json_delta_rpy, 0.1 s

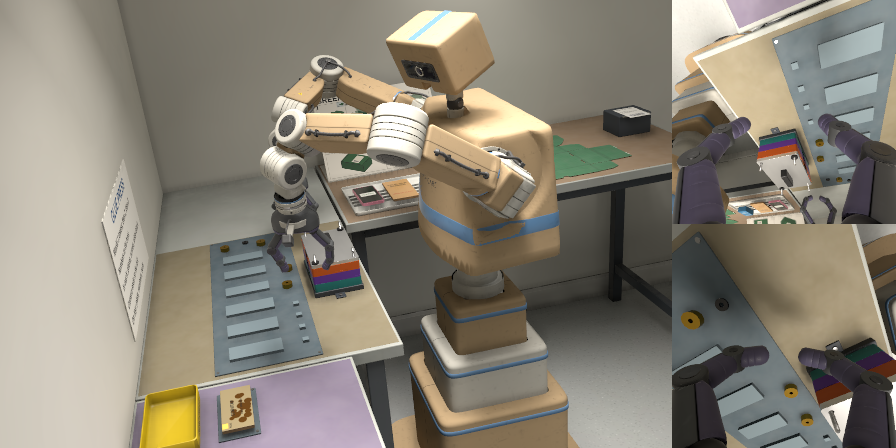R 402 -284 81, -1 1 -100, -85 53 1, 26, tips 0 -22 130, 0 21 131. L 430 198 182, -6 -23 -97, 96 -27 0, 68, tips 0 43 146, 0 -42 147. Base. Camera 509 1498 810, -11 -92 -39, -98 17 -12

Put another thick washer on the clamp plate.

{"right": {"position": {"x": 13.9, "y": -15.3, "z": -10.0}, "rotation": {"roll": -0.1, "pitch": 0.1, "yaw": -6.1}}, "left": {"grip": 0.55}}
